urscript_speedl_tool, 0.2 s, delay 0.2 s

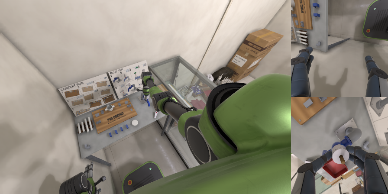R 7 846 630, 0 99 17, 1 -17 99, 32, tips 0 -25 144, 12 24 146, -12 24 147. L -295 789 3, -21 90 38, 43 43 -79, 126, tips 0 75 145, 12 -74 147, -12 -74 147. Camera 983, 0 80 60, 100 0 0

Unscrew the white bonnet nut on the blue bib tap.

speedl(in_tool([-0.002, 0.003, -0.001, -0.03, 0.34, -1.90]), a=5) # right
rq_move(220) # right
set_thumb([0.000, 0.000, 0.000]) # right
set_index([0.000, 0.000, 0.000]) # right
set_middle([0.000, 0.000, 0.000]) # right
speedl(in_tool([0.000, 0.000, 0.000, 0.00, 0.00, 0.00]), a=5) # left
rq_move(0) # left
set_thumb([0.000, 0.000, 0.000]) # left
set_index([0.000, 0.000, 0.000]) # left
set_middle([0.000, 0.000, 0.000]) # left
